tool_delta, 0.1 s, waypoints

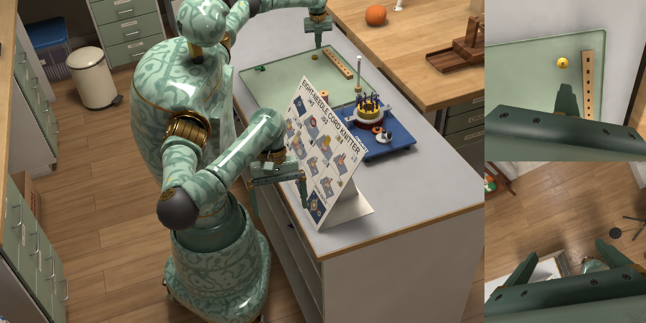R -24 957 860, 5 91 -41, -99 -1 -14, 110. L 178 1152 1920, 0 100 0, 100 0 -3, 0. Base. Camera 1241, -8 68 73, 99 12 0

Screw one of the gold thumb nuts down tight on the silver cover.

R500499499 L528488529499500478540 B500500500
